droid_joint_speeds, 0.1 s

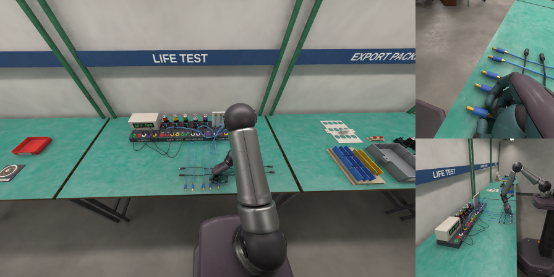R joints -8 57 -16 103 -127 -68 52, 368 76 9, -46 -1 -89, -2 100 0, 11, tips 18 28 107, 17 65 108, 7 44 74, -9 40 66, -21 39 59. Torso joints 700. Base. Camera 21 152 785, 67 -2 -74, -3 -100 0

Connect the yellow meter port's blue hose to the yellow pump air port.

[0.03, 0.08, 0.04, -0.04, -0.02, 0.06, -0.02, 0.87, 0.000, 0.000, 0.000, 0.000, 0.000, 0.000, 0.000, 0.000, 0.000, 0.000, 0.000, 0.000, 0.000, 0.000, 0.000, 0.001, 0.000, 0.000, 0.00]
